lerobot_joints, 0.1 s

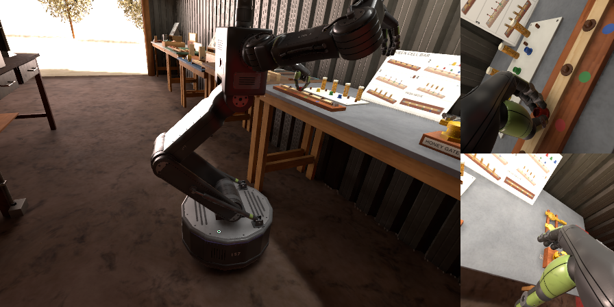R joints 117 66 -74 118 -90 98 -129, 408 -275 1095, 0 0 -100, 100 0 0, 96, tips 15 -12 123, 21 106 124, 4 106 125, -13 107 122, -28 104 102. L joints 94 63 -96 135 -130 73 -121, 426 206 869, 9 16 -98, -96 29 -4, 9, tips 16 -35 124, 24 -57 125, 5 -60 125, -10 -43 56, -22 -42 51. Torso joints 311. Base. Camera -242 -1052 1132, 20 87 -45, 98 -20 5
{"right_j1.pos": 117.0, "right_j2.pos": 66.3, "right_j3.pos": -74.3, "right_j4.pos": 117.6, "right_j5.pos": -90.5, "right_j6.pos": 97.6, "right_j7.pos": -129.2, "right_grip.pos": 100, "right_thumb_x.pos": 14.9, "right_thumb_y.pos": -12.0, "right_thumb_z.pos": 123.1, "right_index_x.pos": 21.1, "right_index_y.pos": 105.6, "right_index_z.pos": 124.2, "right_middle_x.pos": 3.9, "right_middle_y.pos": 106.3, "right_middle_z.pos": 125.3, "right_ring_x.pos": -12.5, "right_ring_y.pos": 106.7, "right_ring_z.pos": 121.6, "right_little_x.pos": -28.1, "right_little_y.pos": 104.3, "right_little_z.pos": 102.2, "left_j1.pos": 93.6, "left_j2.pos": 62.7, "left_j3.pos": -96.1, "left_j4.pos": 134.9, "left_j5.pos": -129.8, "left_j6.pos": 73.2, "left_j7.pos": -120.9, "left_grip.pos": 9, "left_thumb_x.pos": 15.7, "left_thumb_y.pos": -34.5, "left_thumb_z.pos": 124.0, "left_index_x.pos": 23.7, "left_index_y.pos": -57.0, "left_index_z.pos": 124.6, "left_middle_x.pos": 5.3, "left_middle_y.pos": -60.1, "left_middle_z.pos": 125.5, "left_ring_x.pos": -9.8, "left_ring_y.pos": -43.0, "left_ring_z.pos": 56.4, "left_little_x.pos": -21.8, "left_little_y.pos": -42.0, "left_little_z.pos": 51.3, "t1.pos": 311.3, "forward.pos": 0.0, "left.pos": 0.0, "turn_left.pos": 0.0}

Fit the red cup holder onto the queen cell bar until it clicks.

{"right_j1.pos": 116.9, "right_j2.pos": 66.4, "right_j3.pos": -74.3, "right_j4.pos": 117.6, "right_j5.pos": -90.5, "right_j6.pos": 97.6, "right_j7.pos": -129.2, "right_grip.pos": 100, "right_thumb_x.pos": 14.9, "right_thumb_y.pos": -12.0, "right_thumb_z.pos": 123.1, "right_index_x.pos": 21.1, "right_index_y.pos": 105.6, "right_index_z.pos": 124.3, "right_middle_x.pos": 3.9, "right_middle_y.pos": 106.3, "right_middle_z.pos": 125.3, "right_ring_x.pos": -12.6, "right_ring_y.pos": 106.7, "right_ring_z.pos": 121.6, "right_little_x.pos": -28.2, "right_little_y.pos": 104.3, "right_little_z.pos": 102.2, "left_j1.pos": 93.6, "left_j2.pos": 62.6, "left_j3.pos": -96.0, "left_j4.pos": 134.8, "left_j5.pos": -129.9, "left_j6.pos": 73.3, "left_j7.pos": -120.8, "left_grip.pos": 0, "left_thumb_x.pos": 17.6, "left_thumb_y.pos": -59.3, "left_thumb_z.pos": 114.1, "left_index_x.pos": 21.4, "left_index_y.pos": -47.0, "left_index_z.pos": 120.5, "left_middle_x.pos": 5.3, "left_middle_y.pos": -46.0, "left_middle_z.pos": 118.5, "left_ring_x.pos": -10.6, "left_ring_y.pos": -42.8, "left_ring_z.pos": 57.0, "left_little_x.pos": -21.5, "left_little_y.pos": -42.0, "left_little_z.pos": 51.2, "t1.pos": 311.5, "forward.pos": 0.0, "left.pos": 0.3, "turn_left.pos": 0.0}
